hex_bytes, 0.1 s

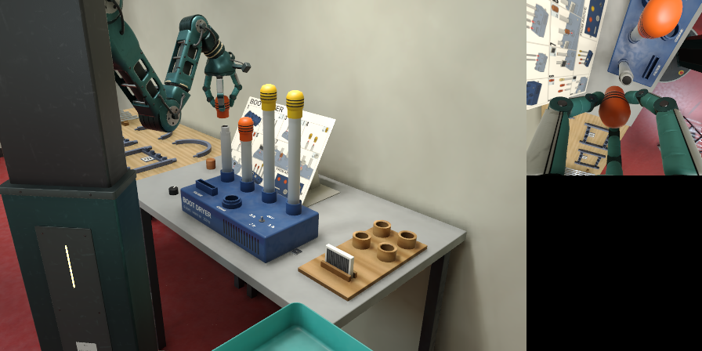R -128 356 1392, 2 100 5, -86 4 -51, 36, tips 0 -25 152, 23 13 152, -23 13 152. Base. Camera 676, 0 39 92, 100 1 0

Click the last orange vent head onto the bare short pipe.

85B81881E7CF821819DB3800800800800800800800800800800800800
